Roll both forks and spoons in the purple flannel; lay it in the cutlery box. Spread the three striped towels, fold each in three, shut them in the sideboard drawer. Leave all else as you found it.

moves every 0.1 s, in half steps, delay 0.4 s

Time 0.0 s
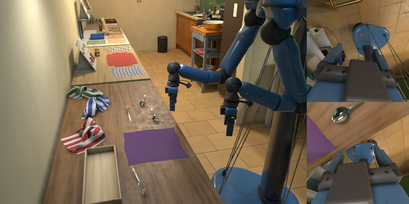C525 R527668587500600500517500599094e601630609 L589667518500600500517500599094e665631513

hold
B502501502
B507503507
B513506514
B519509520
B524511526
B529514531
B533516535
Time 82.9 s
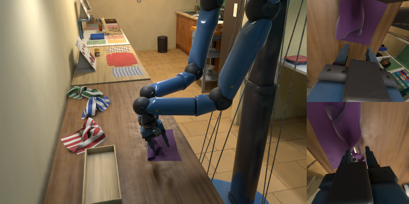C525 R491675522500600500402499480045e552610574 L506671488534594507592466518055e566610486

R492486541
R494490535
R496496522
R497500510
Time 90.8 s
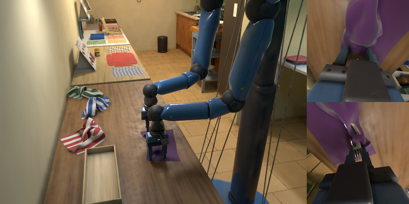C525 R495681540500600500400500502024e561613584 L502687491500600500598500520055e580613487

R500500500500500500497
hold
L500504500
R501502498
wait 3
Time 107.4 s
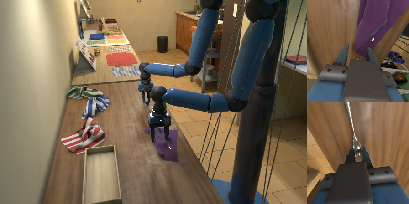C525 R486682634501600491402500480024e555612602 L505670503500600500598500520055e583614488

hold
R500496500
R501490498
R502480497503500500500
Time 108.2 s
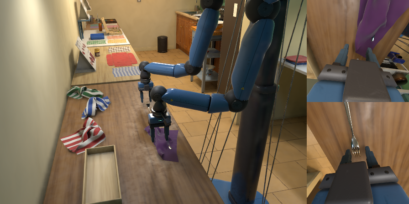C525 R486680634502600492402500480045e555612601 L505670503500600500598500520055e583614488

R504488478
R503490470
R503492462502500501500
R505494454503500500500
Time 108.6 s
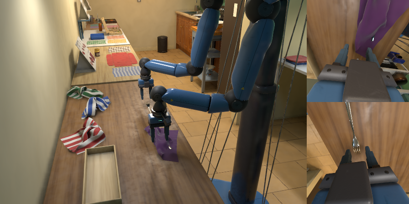C525 R487673631501600495402500480045e558613599 L505670503500600500598500520055e583614488

R504494445
R505494436
R506494429502500501500
R505494421
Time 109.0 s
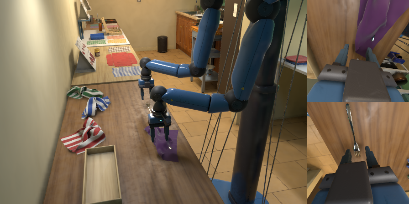C525 R488672623501600497402500480045e562614596 L505670503500600500598500520055e583614488

R505496414
R507498408500500500500
R505498404502500501500
R504498408
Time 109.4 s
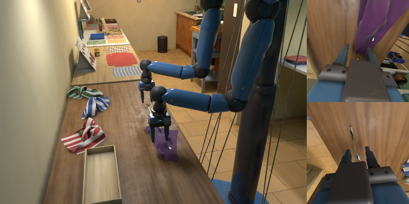C525 R488670609500600498402500480045e566614594 L505670503500600500598500520055e583614488

R505500416500500500500
R504500438
R500500463
R500500483
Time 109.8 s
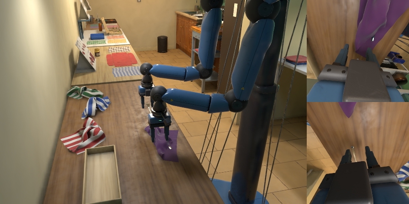C525 R490670586500600500402500480045e569614592 L505670503500600500598500520055e583614488

hold
hold
hold
L502500501500496500497
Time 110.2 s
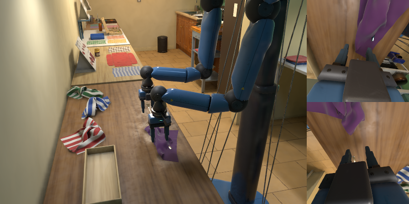C525 R490670577500600500402500480045e569614591 L505670503500600500598500520055e583614488

L504500505500490500500
L504500511500484500500
L505500516500476500500
L507500520500470500500
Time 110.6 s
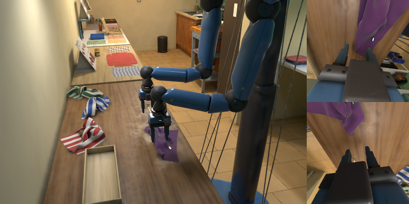C525 R490670577500600500402500480045e569614591 L505670503500600500598500520055e583614488

L510500523500466500500
L510500523500464500500
L510500520500464500500
L510502520500466500497
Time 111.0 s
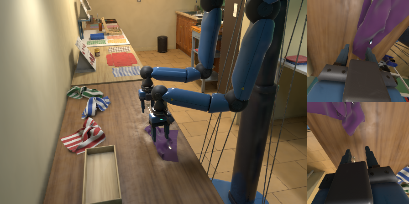C525 R490670577500600500402500480045e569614591 L506670507500600500593500538052e584614489

L512502521500466500497
L512502521502464501497
L512502521502464501500
L513502520500466500500
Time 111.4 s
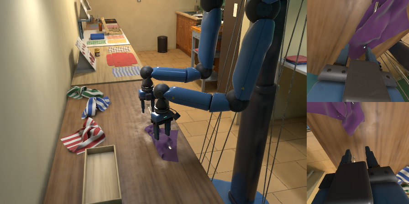C525 R490670577500600500402500480045e569614591 L508670511500600499579500561052e585614489

L513504520501466498500
L512504517501464498500
L512504517500464500500
L511504518500464500500
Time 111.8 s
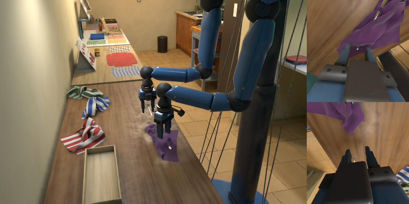C525 R490670577500600500402500480045e569614591 L511671516499600500562500579049e586614489

L513504520500464500500
L513506520500466500500
L516506519500466500500
L518510519500464500500
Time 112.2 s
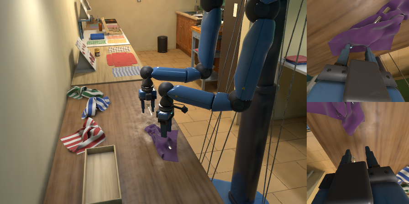C525 R490670577500600500402500480045e569614591 L514672520500600500534500594049e587614489

L518512519502464501500
L515516516502466501500
L512516514500468500500
L507518508501476498500
